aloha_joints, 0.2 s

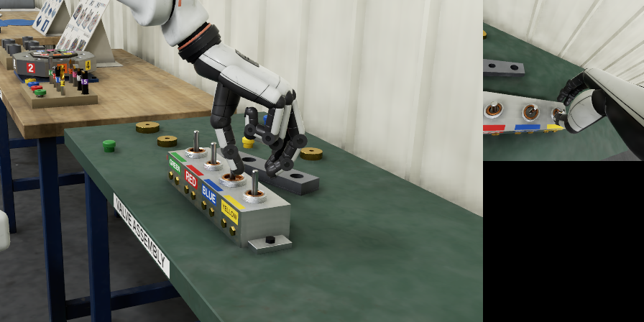R joints 71 13 94 13 46 -52, 349 -580 963, 3 -2 -100, 70 -71 4, 31, tips 21 39 176, 34 91 178, 9 92 178, -14 59 84, -31 59 76. Torso joints 378. Base. Camera -371 -1202 1275, 71 64 -31, 68 -73 3
[1.231, 0.229, 1.642, 0.231, 0.795, -0.899, 0.23, 0.021, 0.039, 0.176, 0.034, 0.091, 0.178, 0.009, 0.092, 0.178, -0.014, 0.059, 0.084, -0.031, 0.059, 0.076, 0.378, 0.000, 0.000, 0.000]

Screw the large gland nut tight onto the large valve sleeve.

[1.171, 0.203, 1.624, 0.179, 0.833, -0.847, 0.46, 0.021, 0.021, 0.176, 0.034, 0.109, 0.178, 0.009, 0.109, 0.178, -0.014, 0.057, 0.091, -0.030, 0.056, 0.083, 0.378, 0.000, 0.000, 0.000]
